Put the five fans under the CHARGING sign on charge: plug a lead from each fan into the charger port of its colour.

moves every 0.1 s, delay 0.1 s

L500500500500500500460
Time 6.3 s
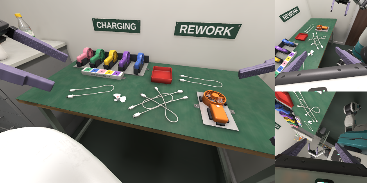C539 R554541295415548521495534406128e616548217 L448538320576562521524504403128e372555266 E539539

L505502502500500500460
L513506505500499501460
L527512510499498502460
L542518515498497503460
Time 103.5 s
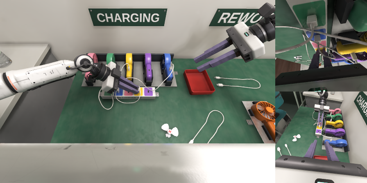C558 R556588338430571499499500600038e627542268 L497625331573568501499499600015e391564284 E500558

L499512500
L499507500
L499502500
L499498500
L499497500
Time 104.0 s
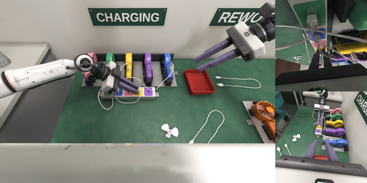C558 R556588338430571499499500600038e627542268 L497625331571570501499500600015e391563284 E500558

hold
hold
L500500500
hold
hold
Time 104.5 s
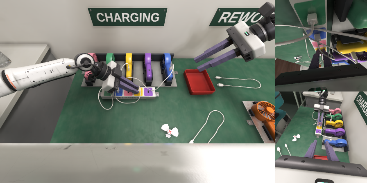C558 R556588338430571499499500600038e627542268 L497625331571571501499500600015e391563285 E500558

hold
L499500500500500500523
hold
hold
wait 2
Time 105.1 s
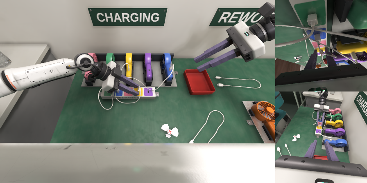C558 R556588338430571499499500600038e627542268 L497625331571571501499500600038e391563284 E500558

hold
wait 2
R500502496503496500500 L495492500
R501504491507491500500 L487482500
R502506485512484500500 L476470500
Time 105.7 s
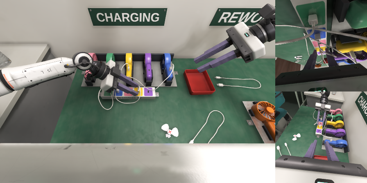C558 R557589336430571498493495600038e628542266 L494621331571571501499500600038e389561283 E500558

R502508481516478500500 L470460500
R502508479518475500500 L471451500
R503509477519473500500 L476448498
R503509477520472501500 L475452492
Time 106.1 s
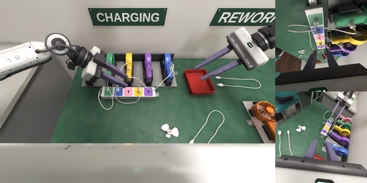C558 R558593327432573492458470586038e630543262 L482601330571571501498500600038e380551278 E500558

R503509478520472502500 L470460484
R503509477519472503500 L462473477
R503509477519472503500 L458486474
R503509478519472504500 L466493479
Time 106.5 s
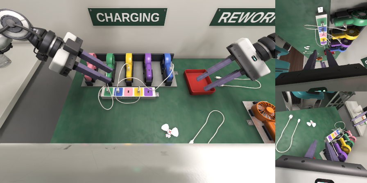C558 R559596319433573486433450555038e631544259 L469589322571571502498499600038e372545268 E500558

R503510478519472504500 L478497486
R504510477518471505500 L490499494
R504509477518471505500
R503509478518472506500
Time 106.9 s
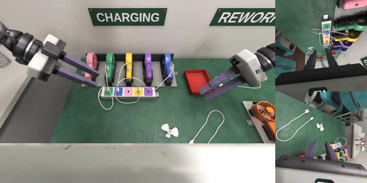C558 R561601307436574477424435500038e633544254 L461587317571571501499500600038e366543257 E500558

R503509478518472507500
R503509477518472508500
R503509477518472508500
R503509478517472508500
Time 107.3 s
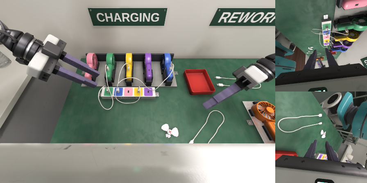C558 R562605298439574471443433452038e634544249 L461587317571571501499500600038e366543258 E500558

R503509478517471509500
R503509477517471510500
R504509477516472510500
R504509478516472510500
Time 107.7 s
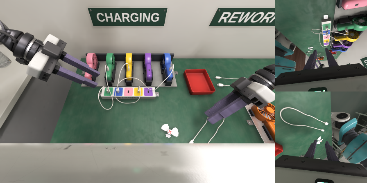C558 R564609288442573464480444419038e635543246 L461587317571571501499500600038e367543258 E500558

R503509478516472511500
R503509477515472512500
R503509477515472513500
R503509478515472513500
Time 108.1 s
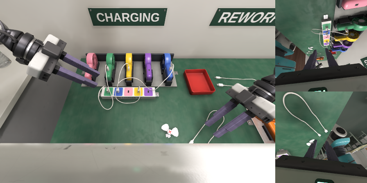C558 R565613278445572457525466410038e635542243 L461587317571571501499500600038e367543258 E500558

R503511479515473513500
R502513481514473513500
R500514483513475513500
R498514488509482510500
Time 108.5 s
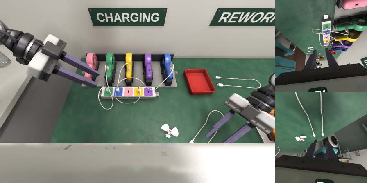C558 R566618269449571451564493423038e636542242 L461587317571571501499500600038e367543258 E500558

R498513493505490506500
R499508496502496502500
R500502499501499500500
R500500500
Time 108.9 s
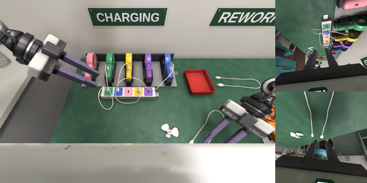C558 R566622267450571450571500429038e635544242 L461587317571571501499500600038e367543258 E500558

R500500500500500500500
R500501499500500500491
R497505497
R494510494
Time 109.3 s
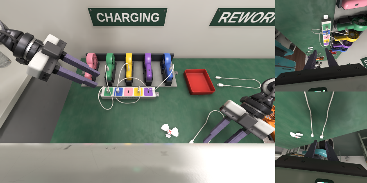C558 R565623267450571450571500430038e635544242 L461587317571571501499500600038e367543258 E500558

R492517492499501500500
R492522492e498506507
R494519495
R498512498
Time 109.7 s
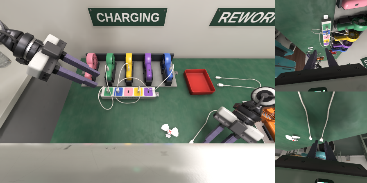C558 R562631263450570450570500429029e635546245 L461587317571571501499500600038e367543258 E500558

R500506499
hold
hold
R500500500500500500471
hold
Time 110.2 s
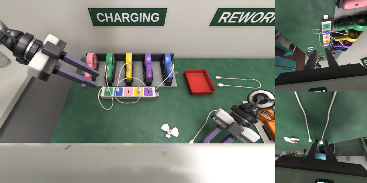C558 R562632263450570450570500429029e634547245 L461587317571571501499500600038e367543258 E500558

hold
hold
hold
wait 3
R499491502500501499500
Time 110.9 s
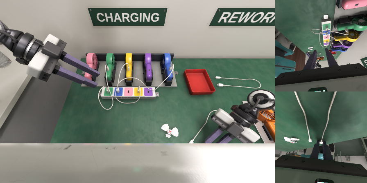C558 R562632263450570450570500429015e634547245 L461587317571571501499500600038e367543258 E500558

R499481504499503498500
R497473511495510494500
R494469518490519490500
R492470523487524488500
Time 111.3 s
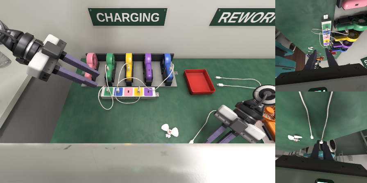C558 R561623267449572452562491422015e635544244 L461587317571571501499500600038e367543258 E500558

R491473526486526488500
R491475528485526488500
R491476530485527488500
R490477531485527488500
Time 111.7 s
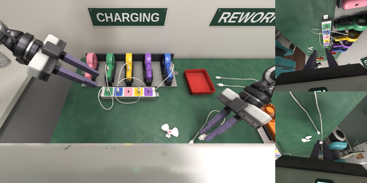C558 R557611278445572457524465410015e634544247 L461587317571571501499500600038e367543258 E500558

R490478531485527489500
R489480532485527489500
R489481532485527490500
R490481532484527490500
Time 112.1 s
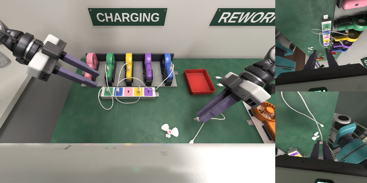C558 R552602292442573464480444419015e632546255 L461587317571571501499500600038e367543258 E500558

R490481533484527491500
R489481533484527491500
R488482533484527492500e492495521
R487483533483528492500e491495521
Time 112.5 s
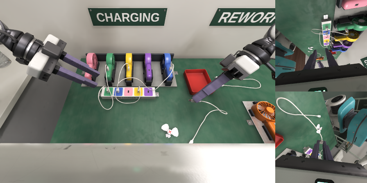C558 R547593306439573470444434450015e628545264 L461587317571571501499500600038e367543258 E500558

R487483532483528493500e489497522
R485484532483527493500e489496521
R483486532483527494500
R478490529483527495500 L500500500
